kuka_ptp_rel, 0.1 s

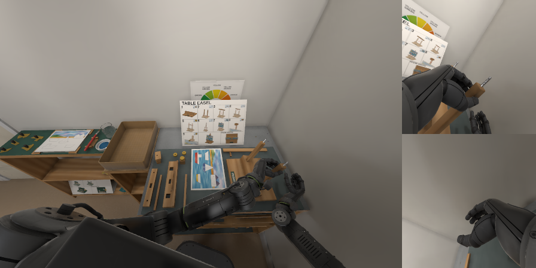R joints 8 38 -49 82 101 63 49, 528 -298 137, 93 29 21, 32 -94 -13, 36, tips 13 15 105, 18 64 105, 3 63 105, -11 64 102, -23 66 92. L joints 13 -1 -54 99 -36 -35 121, 469 -190 253, 34 -91 -25, -94 -33 -9, 15, tips 13 -23 104, 18 -51 105, 4 -51 105, -11 -50 102, -23 -46 91. Torso joints 852. Base. Head 17 46. Camera 130 21 723, 66 20 -72, 29 -96 0

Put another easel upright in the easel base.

L: PTP_REL {A1 0.47, A2 0.37, A3 -0.14, A4 0.12, A5 1.83, A6 -0.27, A7 -0.24}
L: GRIP(0.1)
